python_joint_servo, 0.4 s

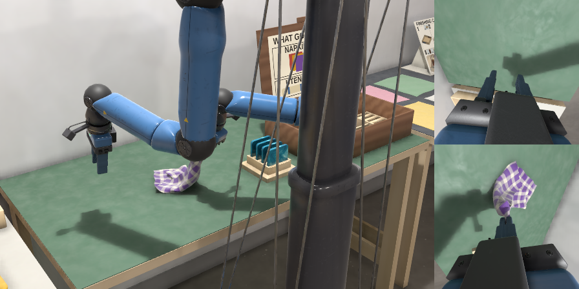R joints -49 -8 106 -20 -80 -55, 382 13 948, 45 0 -89, 86 24 44, 2. L joints 21 -3 109 5 -95 -121, 439 337 978, 21 -1 -98, -96 18 -21, 44. Torso joints 843. Base. Camera -880 863 1678, 74 -53 -42, -59 -81 -1
right.servo_j([-0.852, -0.143, 1.842, -0.357, -1.389, -0.953])
right.gripper.move(0.002)
left.servo_j([0.374, -0.046, 1.900, 0.082, -1.662, -2.108])
left.gripper.move(0.044)
torso.move(0.843)
base.move(0.000, 0.000, 0.000)

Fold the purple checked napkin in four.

right.servo_j([-0.856, -0.147, 1.842, -0.357, -1.389, -0.948])
right.gripper.move(0.003)
